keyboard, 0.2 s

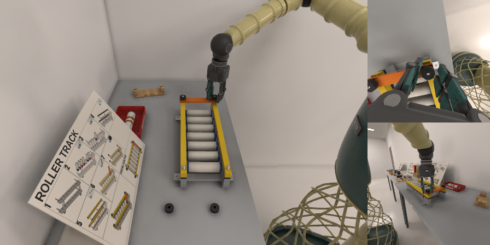R 151 550 869, -1 100 0, 86 0 -51, 37. Base. Camera 665, 1 63 77, 100 -2 0

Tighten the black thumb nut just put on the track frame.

> x1
